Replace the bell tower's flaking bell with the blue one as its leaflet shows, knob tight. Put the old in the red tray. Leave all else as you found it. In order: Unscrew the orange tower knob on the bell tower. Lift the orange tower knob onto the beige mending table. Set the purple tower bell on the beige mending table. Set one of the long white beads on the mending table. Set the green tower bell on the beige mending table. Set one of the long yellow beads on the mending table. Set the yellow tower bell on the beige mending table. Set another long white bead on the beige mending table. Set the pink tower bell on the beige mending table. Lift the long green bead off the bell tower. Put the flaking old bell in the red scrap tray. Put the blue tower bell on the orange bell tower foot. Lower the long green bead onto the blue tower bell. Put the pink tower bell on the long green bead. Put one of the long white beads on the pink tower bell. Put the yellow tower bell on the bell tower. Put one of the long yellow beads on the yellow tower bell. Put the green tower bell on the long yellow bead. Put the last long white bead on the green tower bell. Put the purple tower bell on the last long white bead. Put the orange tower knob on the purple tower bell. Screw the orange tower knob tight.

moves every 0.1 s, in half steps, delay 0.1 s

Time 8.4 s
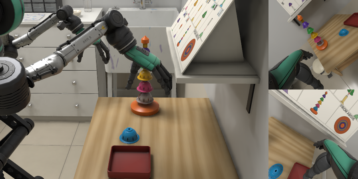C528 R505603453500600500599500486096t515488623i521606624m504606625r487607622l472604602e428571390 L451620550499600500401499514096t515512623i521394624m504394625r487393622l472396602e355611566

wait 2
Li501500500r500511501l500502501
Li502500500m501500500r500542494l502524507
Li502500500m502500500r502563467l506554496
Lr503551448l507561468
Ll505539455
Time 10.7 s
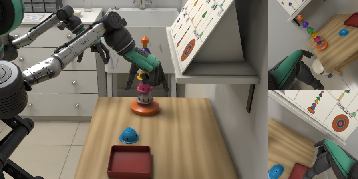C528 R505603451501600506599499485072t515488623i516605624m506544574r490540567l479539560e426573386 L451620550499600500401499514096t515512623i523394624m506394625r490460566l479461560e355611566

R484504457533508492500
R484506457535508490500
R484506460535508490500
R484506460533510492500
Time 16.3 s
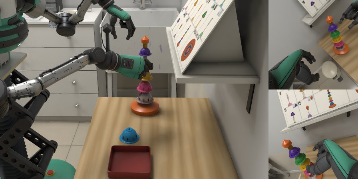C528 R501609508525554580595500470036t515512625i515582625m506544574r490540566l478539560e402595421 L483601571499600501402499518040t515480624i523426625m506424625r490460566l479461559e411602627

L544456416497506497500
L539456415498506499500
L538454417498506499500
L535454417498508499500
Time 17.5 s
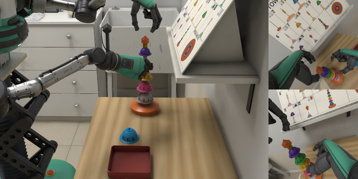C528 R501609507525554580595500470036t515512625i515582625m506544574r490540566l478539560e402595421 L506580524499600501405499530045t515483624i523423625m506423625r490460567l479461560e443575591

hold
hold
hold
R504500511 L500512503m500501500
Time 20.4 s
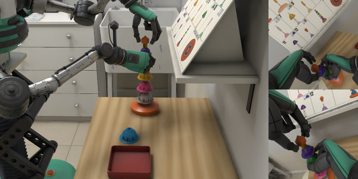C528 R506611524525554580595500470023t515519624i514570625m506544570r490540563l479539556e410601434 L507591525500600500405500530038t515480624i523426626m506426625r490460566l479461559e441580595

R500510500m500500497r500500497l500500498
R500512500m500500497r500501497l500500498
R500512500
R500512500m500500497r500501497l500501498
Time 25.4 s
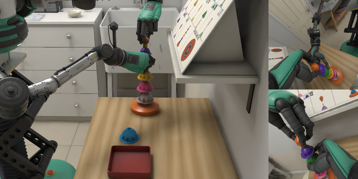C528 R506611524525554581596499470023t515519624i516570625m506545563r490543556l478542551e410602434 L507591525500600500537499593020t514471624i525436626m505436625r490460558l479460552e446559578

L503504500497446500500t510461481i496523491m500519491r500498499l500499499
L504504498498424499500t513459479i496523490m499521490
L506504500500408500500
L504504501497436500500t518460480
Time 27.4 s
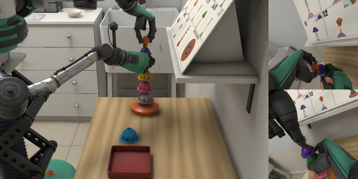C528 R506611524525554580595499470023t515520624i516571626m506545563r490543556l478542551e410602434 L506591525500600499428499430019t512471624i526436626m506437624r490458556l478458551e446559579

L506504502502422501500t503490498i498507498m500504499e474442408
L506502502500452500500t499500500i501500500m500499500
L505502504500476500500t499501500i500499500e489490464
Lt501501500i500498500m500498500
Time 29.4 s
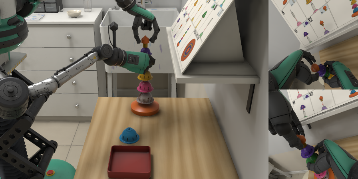C528 R506611524525554580596499470023t516520624i516571626m506545563r490543556l478542551e410602434 L507591525500600501401500484037t515479624i524427625m506428625r490460566l478461559e444543597

L502500501499604502500
L502504501499602502500
L504502501499598502500
L504500501499596502500
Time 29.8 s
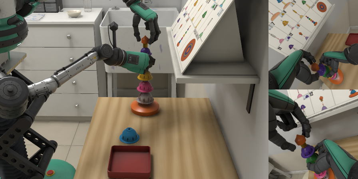C528 R506611524525554580595499470023t516520624i516571626m506545563r490543556l478542551e410602434 L506591525500600501420499560037t515479624i524427625m506428625r490460566l478461559e441549610

L504500498499598502500e513528466
L503502500499600502500
L503502500499594502500t500496500i500505500m500505500
L501500498499582502500
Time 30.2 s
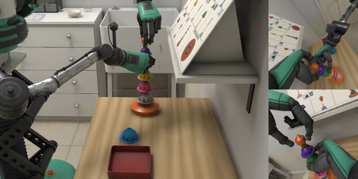C528 R506611524525554580595499470023t516520624i516571626m506545563r490543556l478542551e410602434 L507591525500600501481499598037t515479624i524427625m506428625r490460566l478461559e444555603

L501502498500574500500i500505500m500505500
L500500500500562500500t500497500i500505500m500505500
L500500500502542501500t500497501i500501500m500501500
L502500501503524500500i500499500
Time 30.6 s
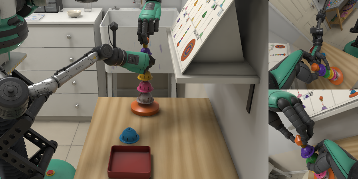C528 R506611524525554580595499470023t516520624i516571626m506545563r490543556l478542551e410602434 L507590525500600499536501593027t515475624i524433626m506434626r490460566l478461559e446554583

Lt499501500i500501500m500501500
Lt500492498i499507499m500506498r500500499
Lt501485496i499510498m500510497r500500497l501500497
L503502503500490500500t501487496i499508498m500508497
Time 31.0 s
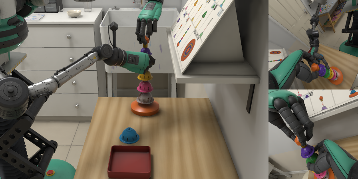C528 R506611524525554580596499470023t516520624i516571626m506545563r490543556l478542551e410602434 L507590525500600500546500589025t515474624i524434626m506434626r490460566l478461559e445552574

L503502503500472500500t501485495i499509497m500509496r500500497
L503502503500456500500t502482494i499510497m500510496r500500497l501500498e501516591
L502504504500450500500t502479494i498511497m499511496l500500498
L500504503497448500500t502477492i498512496m499512495r500500497l500500498
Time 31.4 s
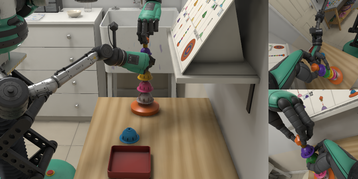C528 R506611524525554580596499470023t516520624i516571626m506545563r490543556l478542551e410602434 L507591525500600501529499596022t515472624i524435625m506435625r490460562l479461556e446554586

L503504503497428500500t503475491i498514495m499514494r500500497l500500498
L503504503500406500500l500499498e479490588
L503504503500400500500r500499498l500499498
L502506501497402500500m500513495l500499498
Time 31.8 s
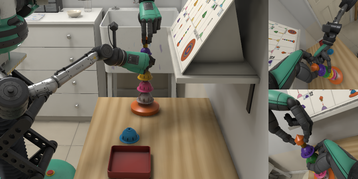C528 R506611524525554580596499470023t516520624i516571626m506545563r490543556l478542551e410602434 L507591525500600501476499597021t515472624i525435625m506436625r490460559l479460553e443555604

L502506501497402500500
L502506501498402499500r499499499l500499499
L502506501500402500500
L503506500500396500500
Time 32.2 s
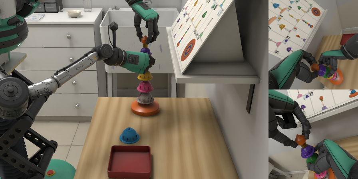C528 R506611524525554580596499470023t516520624i516571626m506545563r490543556l478542551e410602434 L507591525500600500417500556021t515472624i525436625m506436625r490459557l478459551e441548610

L503506500500390500500t504475491r500499499
L503504500500388500500
L503504500501388498500e515488397
L503504500501388498500
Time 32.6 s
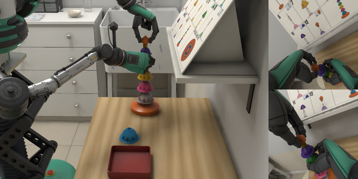C528 R506611524525554580595499470023t516520624i516571626m506545563r490543556l478542551e410602434 L506591525499600499402499479021t515472624i525436625m506436625r490458556l478458551e444543597

L503504500500392500500
L503504500502400501500
L503504500502408501500t504476492i497512496m499511495r500499499
L501502498501430498500t502489497i499505498m500505498r500499500
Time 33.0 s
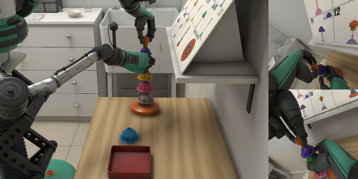C528 R506611524525554580595499470023t516520624i516571626m506545563r490543556l478542551e410602434 L507591525500600499446499416021t515472624i525436625m506436625r490458556l478458551e444545573

L501502498501456498500t501500500i501500500m501500500r500501500
L500502500500478500500t500501500i501499500m501499500r500501500
Lt500502500i500499500m500499500
Lt501502500i499498500m499498500
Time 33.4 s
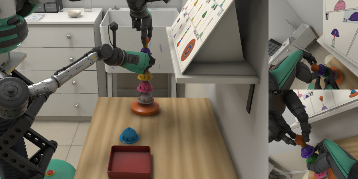C528 R506611524525554580596499470023t516520624i516571626m506545563r490543556l478542551e410602434 L506590525500600500481500402024t514474624i526435625m507434625r490458556l478458551e441547559

Lt501504500i500496500m500497500
Lt501505500i499494500m500494500r500501502l500501501
Lt500503500r500501506l501502505
Rt498521496 Lr500501505l500501504
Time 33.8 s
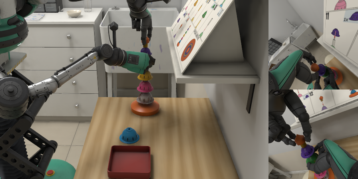C528 R506611524525554580596499470023t516520624i516571626m506545563r490543556l478542551e410602434 L506591525500600500481500402032t515478624i525430625m506431625r490459557l478459551e441547559

Ll500501503
Lr500500502l500500502
L504500501500524500500r500500502e510486535
L504500501500558500500r500500502l501500502
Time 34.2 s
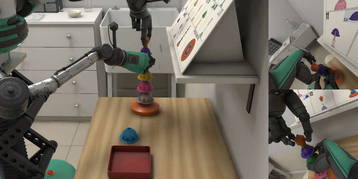C528 R506611524525554580596499470023t516519625i516571626m506545563r490543556l478542551e410602434 L506591525500600500481500402036t515479624i524428625m506427625r490460562l478460556e441547559

L502500504502578501500r500500502
L502498504500592500500r500500502l500500502
L502500501500604500500r500500502e502488616
L500500500500610500500
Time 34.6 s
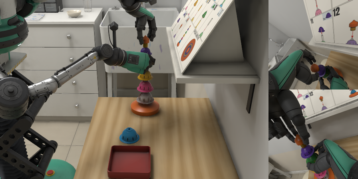C528 R506611524525554580596499470023t516520625i516571626m506545563r490543556l478542551e410602434 L507591525500600500432500426036t515479624i524428625m506427625r490460564l479460558e445543579

L500500500500610503500e488502606
L502502501500610503500l501501501
L502500501499610502500
L502500501497606500500e485524563
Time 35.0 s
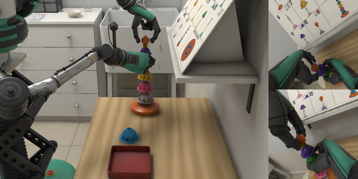C528 R506611524525554580596499470023t516520625i516571626m506545563r490543556l478542551e410602434 L507591525499600501400499501036t515479624i524428625m506427625r490460566l478461559e443544601

L503500500497602500500
L504500501499598502500
L504500501499596502500
L504500498499598502500
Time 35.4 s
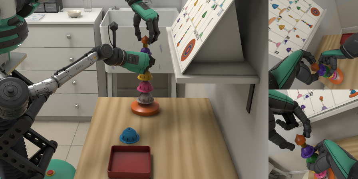C528 R506611524525554580595499470023t516520625i516571626m506545563r490543556l478542551e410602434 L506590525500600501429499571036t515479624i524428625m506427625r490460566l479461560e441550610

L504502498499598502500
L503502500499596502500t500497500i500504500m500504500e519510426
L501500498500586500500m500505500
L501498498500576500500t500496500i500504500m500505500
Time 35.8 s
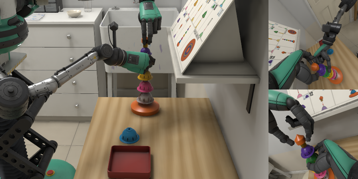C528 R506611524525554580595499470023t516520625i516571626m506545563r490543556l478542551e410602434 L507591525500600501495499600035t515478624i524428625m506428625r490460566l479461560e444556599

L500502500500564500500i500504500m500505500
L500502500500546500500t500497500i500504500m500505500
L502500501502528501500t500497501i500504501m500501500
L502500501503512500500i499502500
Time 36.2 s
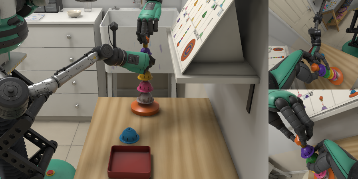C528 R506611524525554580596499470023t516519625i516571626m506545563r490543556l478542551e410602434 L507590525500600499541501591026t515475624i524434625m506434626r490460566l479461560e446553580

Lt500494499i499503499m500505498l500500499
Lt501484495i498507497m500510496r500500497l500500498
L503502503500494500500t501482494i499509497m500511496l501500497
L503502503500476500500t501481494i499511497m499512496r500500497
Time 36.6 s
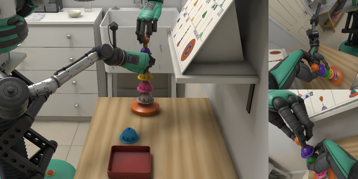C528 R506611524525554580595499470023t516520625i516571626m506545563r490543556l478542551e410602434 L507590525500600500546500589023t515473624i524435625m506435625r490460565l479461559e445551575

L503502503500458500500m499512496r500500497l501499497
L503504503500450500500t502478493i498512497m499514495r500500497e496518587
L503504503497448500500t503475491i498513496m500515494r500500497l500500498
L503504503497432500500t503473491i498514496r500500497l500500498e486508586
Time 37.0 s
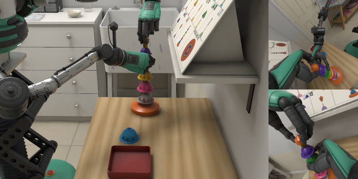C528 R506611524525554580595499470023t516520625i516571626m506545563r490543556l478542551e410602434 L507590525500600501522499598022t515472624i524436625m506435625r490460561l479460555e446555589

L503506503500410500500t503473490l500500498
L503506503500400500500r500499498l500499498e478480577
L503506503497400500500i497513496l500499498
L502506501497402500500
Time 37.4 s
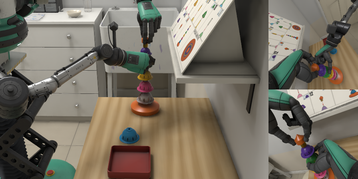C528 R506611524525554580596499470023t516520625i516571626m506545563r490543556l478542551e410602434 L507590525500600501461499592021t515472624i525436625m507436625r491460558l479460553e442554606

L502506501500404500500r499499499l500499499
L502506501500402500500
L502506501500396500500
L503506503500392500500r500499499l500499499
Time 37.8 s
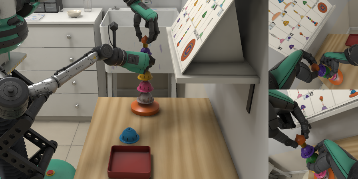C528 R506611524525554580596499470023t516520625i516571626m506545563r490543556l478542551e410602434 L507590525500600500410500543021t515472624i524436625m507435625r490459557l478459551e441546609

L504506501500390500500
L503506500501388498500e515486404
L503506500503386500500
L503506500502388501500
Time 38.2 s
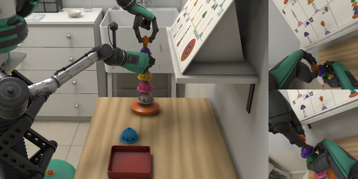C528 R506611524525554580595499470023t516520625i516571626m506545563r490543556l478542551e410602434 L507590525500600499407500464021t515472624i524436625m507436625r490458556l478458551e444543593

L501504498500398500500
L500504500500406500500
L500504500500424500500t502486496i499506498m499508497
L500504500502452501500t501500500i500500501m500501500
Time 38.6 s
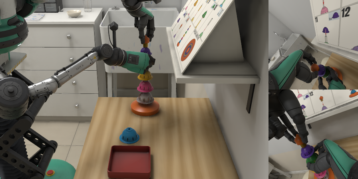C528 R506611524525554580595499470023t516520625i516571626m506545563r490543556l478542551e410602434 L507590525500600499459499409021t514473624i524437625m507436625r490458556l478458551e444545569

L500504500502476501500t500501500i500499500m500499500
Lt500501500i500498500m500498500
Lt500501500m500498500
L501502498t500502500i500498500m500498500
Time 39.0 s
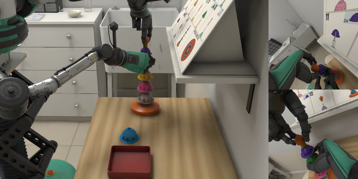C528 R506611524525554580596499470023t516520625i516571626m506545563r490543556l478542551e410602434 L507590525500600500481500402025t514475624i525435626m507434626r490458556l478458551e441547559

Lt500506500i499492500m500494500r500500503l500501503
Lt501504500i499492499r500501504
Li499495500r500503505l501502506
Li500499500r500501505l500501503
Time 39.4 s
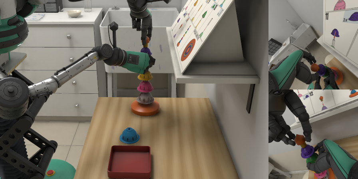C528 R506611524525554580596499470023t516520625i516571626m506545563r490543556l478542551e410602434 L507591525500600500481500402036t514479624i524428625m507429625r490458559l478459553e441547559

Li500501500r500500504l501502503
L502500501500518500500r500499503l501501503e508488531
L503500503500550500500t500499500r500500502
L502500504500574500500r500500502
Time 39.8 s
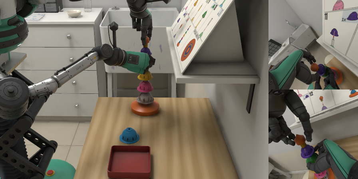C528 R506611524525554580596499470023t516520625i516571626m506545563r490543556l478542551e410602434 L507590524500600500476500403037t515480624i524427625m507427626r490459564l479461557e442546561

L500498503500590500500l500500501
L502500501500602500500e505484610
L502502501500608500500
L500500500499610502500
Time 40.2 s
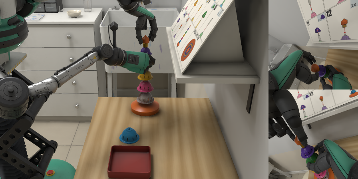C528 R506611524525554580596499470023t516520625i516571626m506545563r490543556l478542551e410602434 L507590525500600500421500438036t515479624i524428625m507427626r490459566l479461559e445543584

L500500500499610502500e485510596
L502500501500610500500
L503500500500608500500
L503502500499604502500
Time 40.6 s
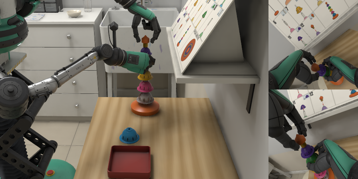C528 R506611524525554580596499470023t516520625i516571626m506545563r490543556l478542551e410602434 L507590525500600501401500517036t515479624i524428625m507427626r490459566l479461559e442545605

L504502501499598502500
L504500501499596502500e503530500
L503500500499596502500
L504500498499598502500
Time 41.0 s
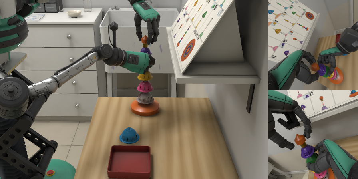C528 R506611524525554580596499470023t516520625i516571626m506545563r490543556l478542551e410602434 L507590525500600501440499580036t515479624i524428625m507427626r490459566l479461559e441552610

L503500500499598502500t500497500i500503500m500504500
L501502498499588502500t500496500i500504500m500506500
L501502498500576500500t500496500i500504500
L501500498500568500500t500496500i500504500m500506500
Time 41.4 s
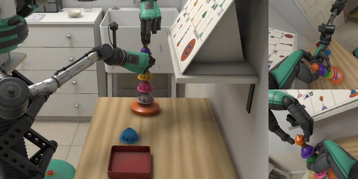C528 R506611524525554580595499470023t516520625i516571626m506545563r490543556l478542551e410602434 L507590525500600500507500600031t515476624i524430625m507431626r490459566l479461559e445556596

L500500500502552501500t500497500i500504500m500501499
L500502500503532500500t500497500i500499500m500500499
L499500502501514498500t500496499i500502500m500504499
L500500503t501486496i499506498m499509497r500500498l500499498
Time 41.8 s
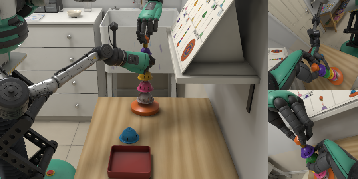C528 R506611524525554580596499470023t516520625i516571626m506545563r490543556l478542551e410602434 L507590525500600500544501590026t515474624i524433625m507433625r490459566l479461559e446552576

Lt501485496i499508498m499509497r500500497l501500497
L503500500502496501500t501488497i499505499l501500497
L503502500502480501500t501486496i499506499m500510497r500500497l501499498
L503502500500462500500t502483495i499508498m500511496r500500497l500500498e503518585
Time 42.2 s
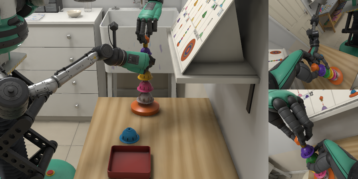C528 R506611524525554580596499470023t516520625i516571626m506545563r490543556l478542551e410602434 L507590525500600500545500589023t515472624i524434625m506434625r490459563l479461557e446552575

L503502503498454499500t501481494l500500498
L502504501500452500500t502478493i499509497m500512495r500500497l500500498
L502504501500440500500t502475491i498511496m499514494l500499498e489508580
L503504503500416500500r500499497l500499498
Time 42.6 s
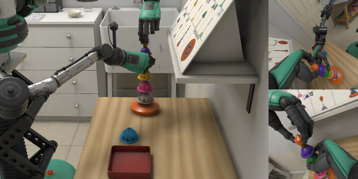C528 R506611524525554580595499470023t516520625i516571626m506545563r490543556l478542551e410602434 L507590525500600501515499599022t515472624i524435625m506435625r490460560l479461554e446555592

Rt497521495i502479494 L503504503497402500500l500499498
L503506503497400500500r500499498e480476562
L504506501498402499500
L504506501498404499500
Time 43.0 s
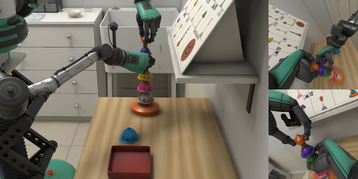C528 R506611524525554580596499470023t516520625i516571626m506545563r490543556l478542551e410602434 L507590525500600500450500587021t516471624i523434625m505435625r490459557l478459552e442553608

L504506501500404500500r499499499l500499499
L504506501500398500500
L504506501500392500500
L504506501500390500500
